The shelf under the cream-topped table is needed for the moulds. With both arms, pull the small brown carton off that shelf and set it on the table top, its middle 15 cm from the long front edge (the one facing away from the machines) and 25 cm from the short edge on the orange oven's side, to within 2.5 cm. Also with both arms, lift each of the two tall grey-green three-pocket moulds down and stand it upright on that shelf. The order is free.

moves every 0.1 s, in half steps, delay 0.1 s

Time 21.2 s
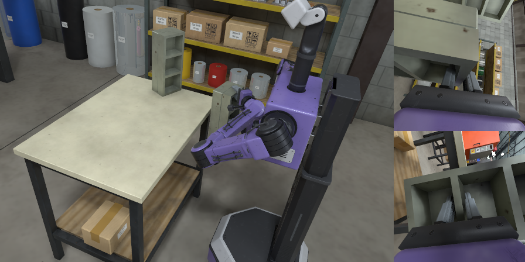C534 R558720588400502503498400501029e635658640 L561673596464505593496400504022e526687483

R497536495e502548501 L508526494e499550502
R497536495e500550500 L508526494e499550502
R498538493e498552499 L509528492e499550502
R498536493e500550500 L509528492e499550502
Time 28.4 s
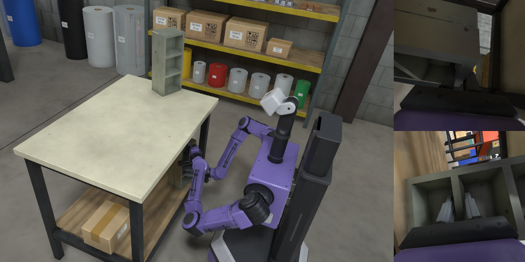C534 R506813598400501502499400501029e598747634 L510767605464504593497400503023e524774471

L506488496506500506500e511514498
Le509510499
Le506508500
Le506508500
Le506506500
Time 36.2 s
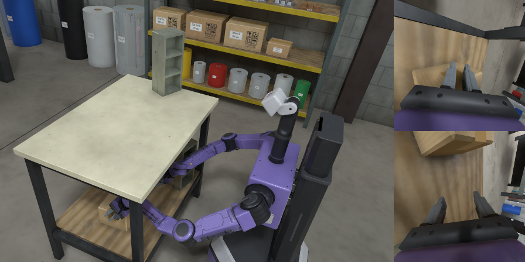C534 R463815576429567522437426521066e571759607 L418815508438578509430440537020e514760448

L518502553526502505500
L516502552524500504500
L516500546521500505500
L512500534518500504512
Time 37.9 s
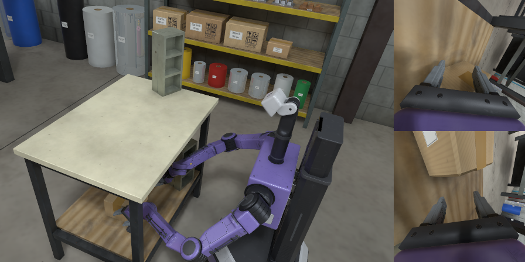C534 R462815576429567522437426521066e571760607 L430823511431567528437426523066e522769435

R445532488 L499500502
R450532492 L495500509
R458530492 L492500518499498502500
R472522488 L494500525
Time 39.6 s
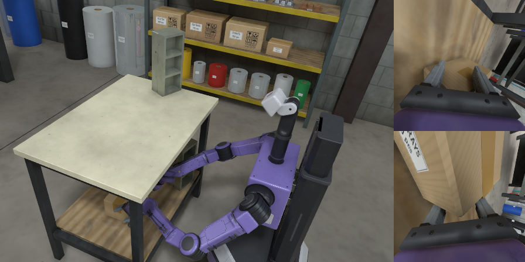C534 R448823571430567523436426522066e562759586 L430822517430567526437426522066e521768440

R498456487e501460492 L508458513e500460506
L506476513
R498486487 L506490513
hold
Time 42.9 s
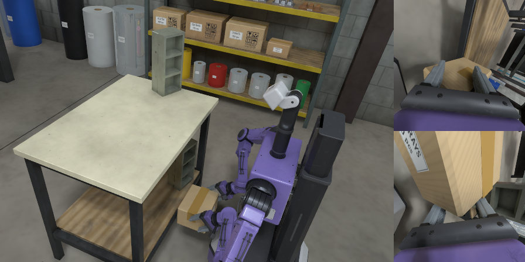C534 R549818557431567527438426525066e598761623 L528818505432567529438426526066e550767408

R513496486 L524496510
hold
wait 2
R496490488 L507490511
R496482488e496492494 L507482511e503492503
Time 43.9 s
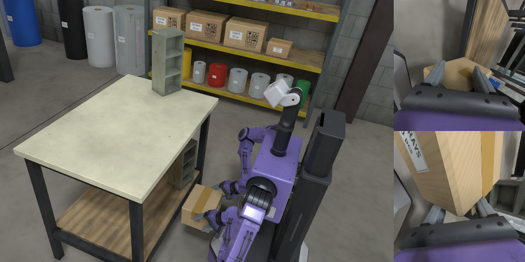C534 R552813556431567527438426525066e598756623 L531813504432567529438426526066e551762408

R496430488e491446495 L504430512e499448504
R496432488e491446495 L507432511e499450504
R495436490e491448495 L506436513e501452504
R495442490e493450496 L506442513e503454505
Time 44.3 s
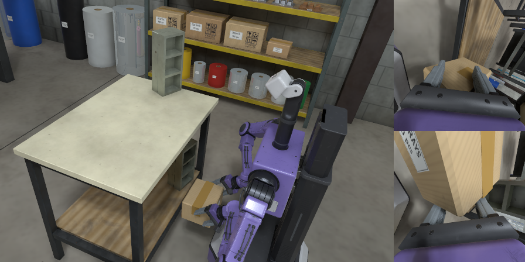C534 R552803556431567527438426525066e598746623 L531802504432567529438426526066e550752407

R495442490e494452494 L504442512e503454505
R496442488e494452494 L505442510e501454504
R496444488e494454494 L507444511e501454504
R496444488e494452494 L507444511e501454504
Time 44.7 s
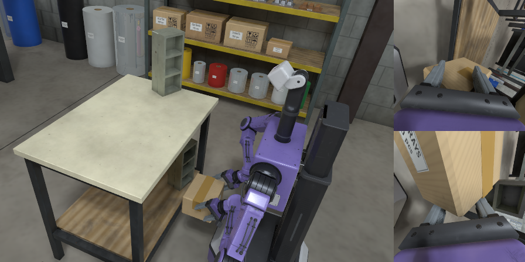C534 R552793556431567527438426525066e598737623 L531793504432567529438426526066e550743407

R495444490e494452494 L506446513e503454505
R495442490e494450494 L504442512e503454505
R495440490e493450496 L504442512e503454505
R495442490e494452494 L504442512e503454505
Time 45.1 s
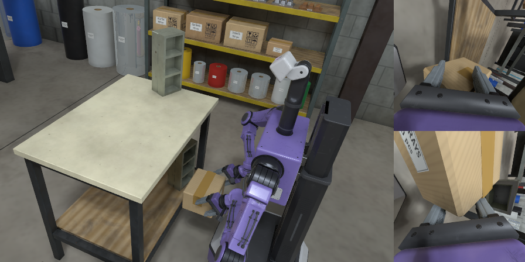C534 R552784556431567527438426525066e598728623 L531784504432567529438426526066e550733407

R496442488e494452494 L507444511e501454504
R496444488e494452494 L507444511e501454504
R496442488e492450493 L507442511e501454504
R495444490e494450494 L504444512e503454505
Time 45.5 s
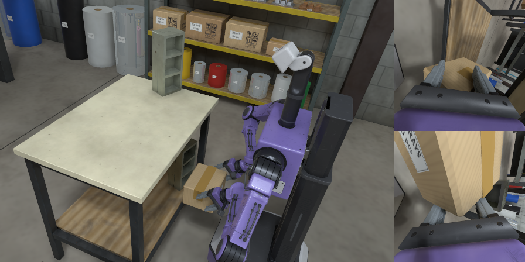C534 R552775556431567527438426525066e598719623 L531775504432567529438426526066e550724407

R493442489e494450494 L504442512e503454505
R495442490e494450494 L504442512e503454505
R496444488e494452494 L507444511e503454505
R496444488e494452494 L507446511e503454505
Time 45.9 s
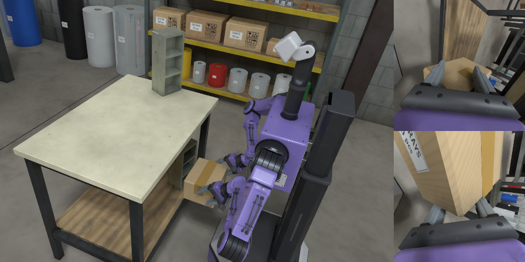C534 R552767556431567527438426525066e598712623 L530767504432567529438426526066e550717407

R496444488e494452494 L507446511e503454505
R495446490e494452494 L506446513e503454505
R495452490e496454492 L506452513e503456505
R495464490e496464492 L506464513e503464505
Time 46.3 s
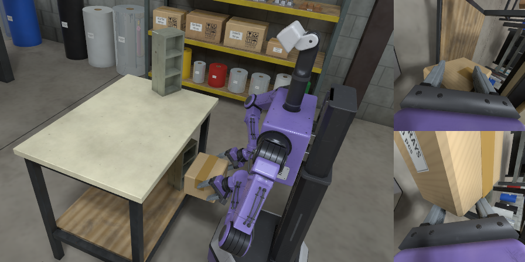C534 R552757556431567527438426525066e598700623 L531757504432567529438426526066e551706407

R496476488e494478492 L506476513e503480505
R496486488
hold
hold
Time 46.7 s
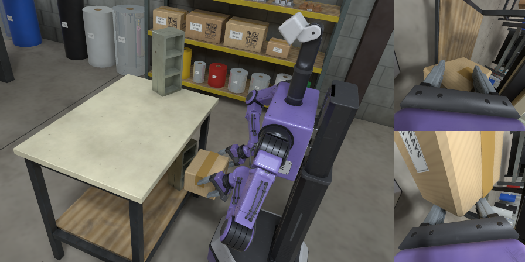C534 R552754556431567527438426525066e598697623 L531754504432567529438426526066e551703408

hold
R496490488 L507490511
R496482488e494492494 L507482511e501494503
R496472488e494482494 L505472510e501482504
R495460490e494468494 L504460512e503470505
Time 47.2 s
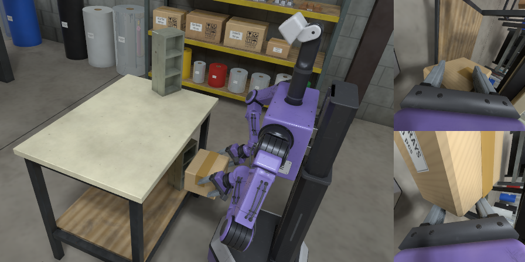C534 R552752556431567527438426525066e598696623 L531752504432567529438426526066e551701408

R496450488e494460494 L504452512e503462505
R496440488e493452496 L506440513e501454504
R496430488e491446495 L507432511e499450504
R496432488e491446495 L507432511e499450504
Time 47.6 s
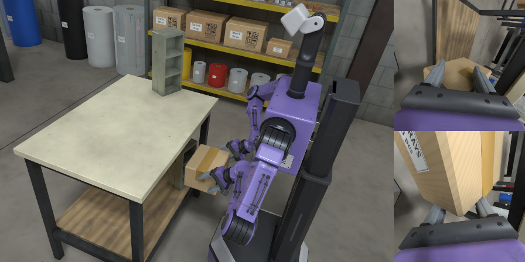C534 R552743556431567527438426525066e598687623 L531743504432567529438426526066e550693407

R495434490e491448495 L506434513e501452504
R495440490e493450496 L506440513e503454505
R495440490e493450496 L504440512e503454505
R496444488e494452494 L505444510e503454505
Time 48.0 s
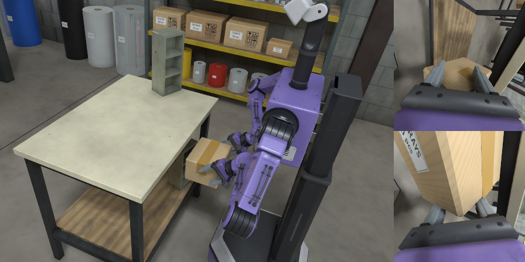C534 R552733556431567527438426525066e598678623 L531733504432567529438426526066e550684407

R496442488e494452494 L505444510e501454504
R496446488e494452494 L507446511e503454505
R495442490e494450494 L506444513e503454505
R495442490e494450494 L506442513e503452505
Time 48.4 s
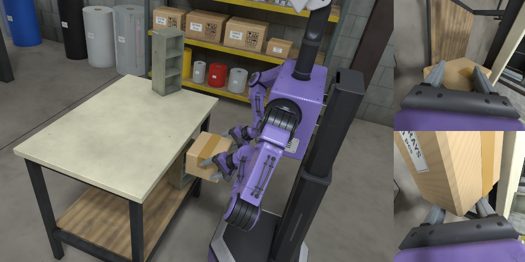C534 R552724556431567527438426525066e598669623 L531724504432567529438426526066e550674407

R495438490e493448496 L506438513e501452504
R496442488e494450494 L507442511e501452504
R496442488e494450494 L507442511e501452504
R496442488e494450494 L505444510e503452505
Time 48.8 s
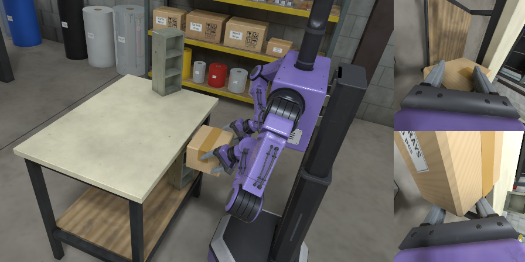C534 R552716556431567527438426525066e598661623 L531715504432567529438426526066e550667407

R495438490e493448496 L504438512e501452504
R495440490e493450496 L504440512e501452504
R495442490e494450494 L506442513e503454505
R496442488e494450494 L507442511e503452505
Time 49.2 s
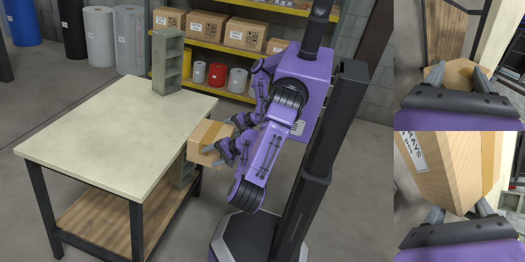C534 R552705556431567527438426525066e598650623 L530705504432567529438426526066e550655407

R496440488e494450494 L507440511e503452505
R496442488e494450494 L507442511e501452504
R495442490e494450494 L506444513e501454504
R495446490e494452494 L504448512e503454505
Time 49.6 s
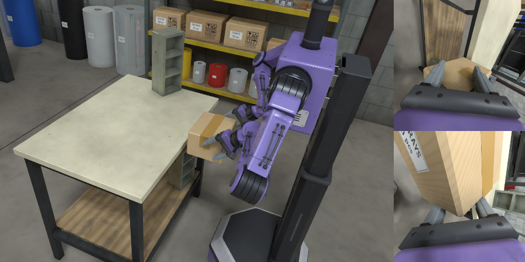C534 R552697556431567527438426525066e598643623 L531697504432567529438426526066e550648407

R495454490e494454492 L504454512e504456506
R496464488e494466492 L507464511e504466506
R496476488e496480492 L507476511e503480505
Re496494494
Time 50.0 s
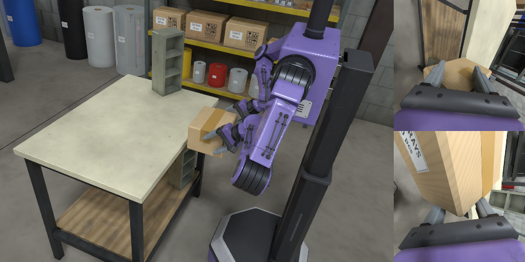C534 R552690556431567527438426525066e598634623 L531690504432567529438426526066e551640408

hold
hold
R475490485 L487490508
R454486480 L465486503
R425482472 L436484495
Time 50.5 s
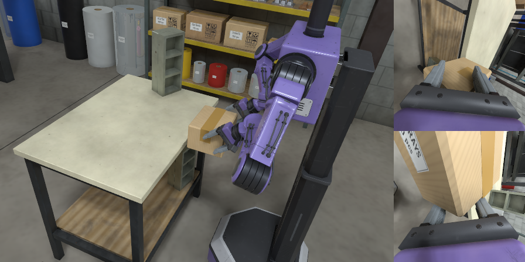C534 R550689556431567527438426525066e597633622 L529689504432567529438426526066e549637407

R408482467 L419482489
R396480465e449504464 L407482487
R394480464e452506462 L403482486
R392480463e453506459 L401482487
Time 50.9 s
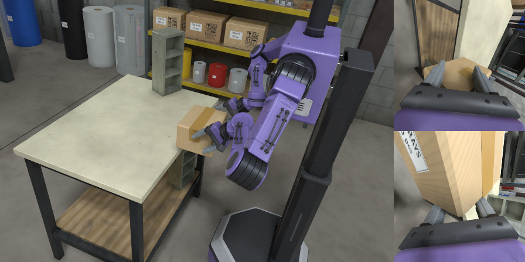C534 R535688553431567527437426525066e590633618 L514687501432567529438426526066e544629403

R391482465e452504456 L401484487
R390484465e452504454 L399486487
R390486465e453504450 L399488487
R390488463 L400490485
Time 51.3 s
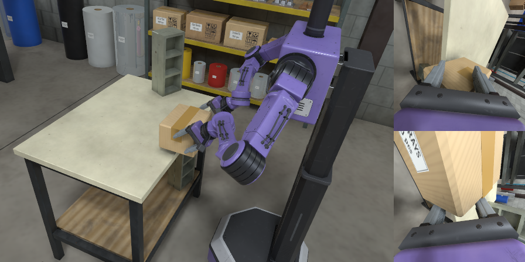C534 R517686549431567527437426525066e582634610 L496686496432567529438426525066e540622401

R392490463 L401492486
R392492463 L401494487
R391492465 L401494487
R392494463e462504430 L401496487e485504512
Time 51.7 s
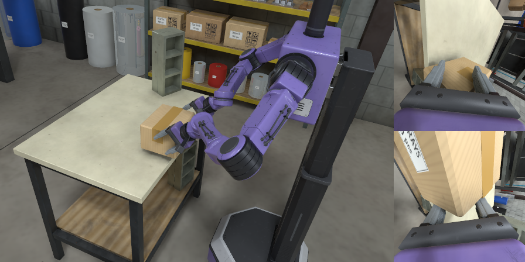C534 R501686545431567527437426525066e576634604 L480685493432567529437426525066e538619401

R394496464 L403498488e487508514
R400500464 L408502490
R412502468 L420504492
R437512474 L446514498
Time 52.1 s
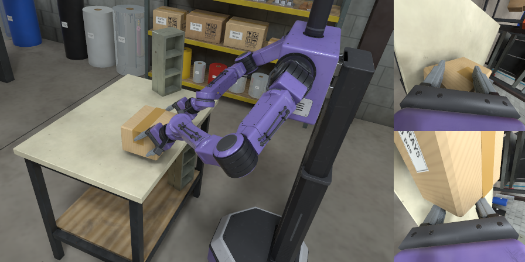C534 R481687540431567527437426525066e569634589 L460686488432567529438426525066e535619404

R464520481 L471524505
R486526485 L492530510
R496522488 L502526511
R498514487
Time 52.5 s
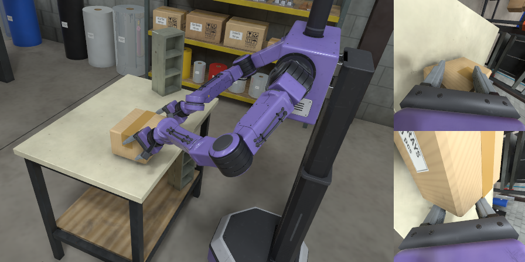C534 R475691539431567527437426525066e568635584 L453691487432567529438426525066e534622406

L509506511
hold
hold
R504500501 L503502499
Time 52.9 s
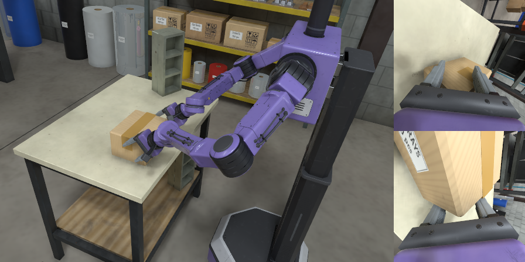C534 R475692539430567527438425525066e568635584 L454692486431567529438425525066e534622406

R509500516 L496502486
R516496529 L495498471
R521492539500502500500e516504541 L496488461498502499500
R528482548504506501500e517500544 L519466462497506497500
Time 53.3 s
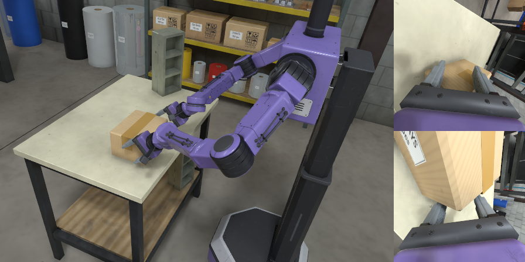C534 R477692542430567526438426525066e570635589 L453692483432567530438426526066e535620404

R533474560510512501497e514494545 L544442471496510494497
R531468582518520504500 L566418493496518494500
R525468599523526508497 L578408518496526494496
R518474608524528510500 L581408553499532497500
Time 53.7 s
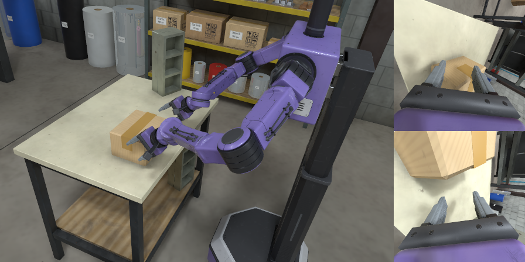C534 R481688552432564535441423525059e572634595 L460682479436569533438428531059e537611398

R513476606523528512497 L577414579502536501497
R509482598521524512500e506488527 L570426604508536507500
R508484587519520513497 L561434618513536513497
R507486578517518512500 L554442628518534517500e482542523
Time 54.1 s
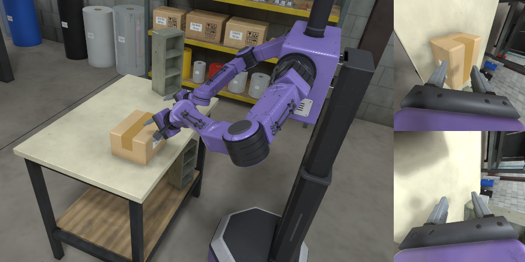C534 R484683572435552555451415522053e573630603 L475666496444567549449425543054e538604396

R507488572514516513500 L549446631519532519500
R505490571513516513500 L546448632521528520500
R505494567512514515500 L544450633521526520500
R504492569512512515500 L544448633523522520500
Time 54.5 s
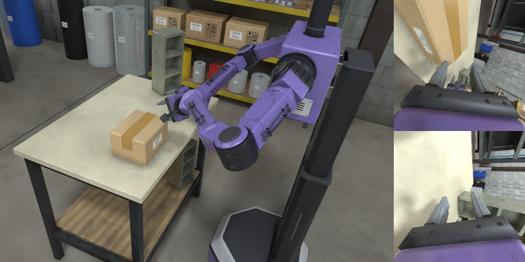C534 R485681585436542565460410519053e574629606 L483657519447554566466416541054e534614403

R504494569512512515500e512502515 L544448633524520523500
R503496571513514513500e513504513 L542444631526516524500e482586578
R503498571513516513500 L543442629526512524500
R503498571512514515500 L542440624526508522500
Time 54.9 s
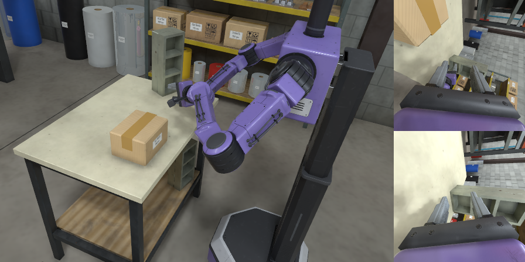C534 R485681597439531573469406515053e576629608 L490647542448536578482407531054e530629416

R503498573512514515500 L542440624525506521500
R502498575512514515500 L544442625525504519500
R502498575512516515500 L544444625524502517500
R504498575513516517500 L544446625521502513500
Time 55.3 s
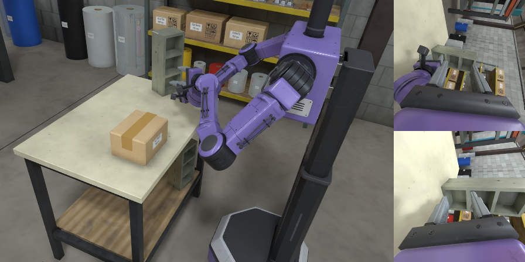C534 R486680608442522579478403511053e576629609 L497638561448520583492402519054e529638430

R505496573513516519500e506510496 L544450625518504510500
R505496573513514519500 L544456625515506505500
R505498571511512518500 L542462620514510503500
R502496570509512518500 L539470610511512499500
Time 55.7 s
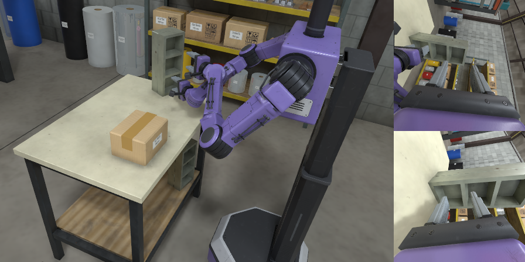C534 R486680623449508586491401504053e577630609 L505629585450507586498400507054e531646457

R498496567508510515500 L535476596509514499500
R491496563506508513500 L526482572508514501500
R488498553 L517488548509514503500
R490500535503502505500 L509496524508510503500
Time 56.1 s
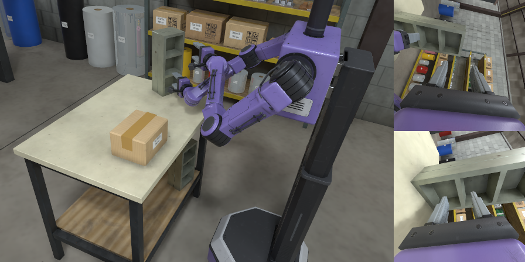C534 R485679634453501588499400500053e576631607 L510625600457502590499400502054e532646469

L504500508504506501500
hold
hold
L500500500
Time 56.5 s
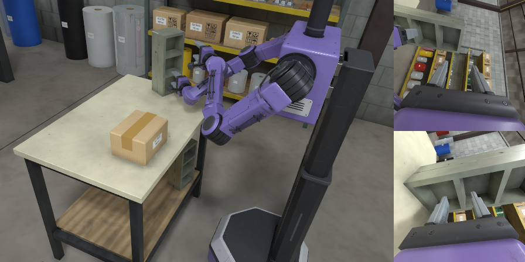C534 R485679636453500588500400500053e576631607 L511625601459500591500400500054e532646469

R499500502
R493500515
R487498527
R481498538
R478500541
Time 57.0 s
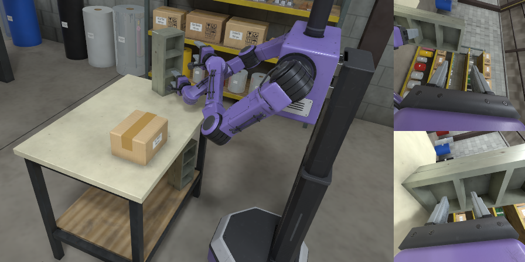C534 R483679639453500588500400500053e575631606 L511625601459500591500400500054e532646470

R478500541
R480500542
R480500540
R481500536
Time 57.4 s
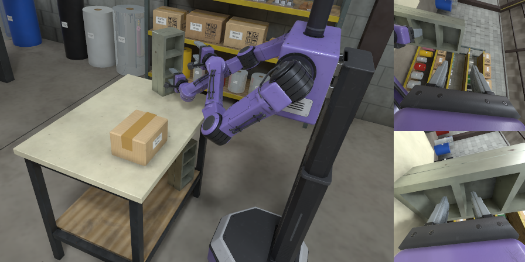C534 R479679646453500589500400500053e573631602 L511625601459500591500400500054e532646470

R487500525
hold
hold
R501500498500502500460
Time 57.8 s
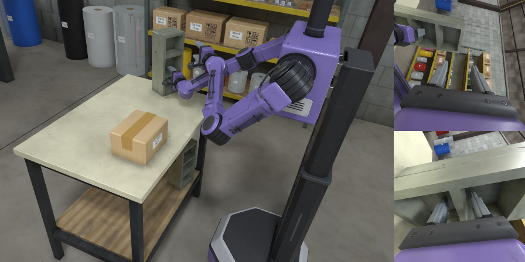C534 R477680651453500588500400500053e572631600 L511625601459500591500400500054e532646469

R502500501500502500460
R501500498500500500463
hold
hold
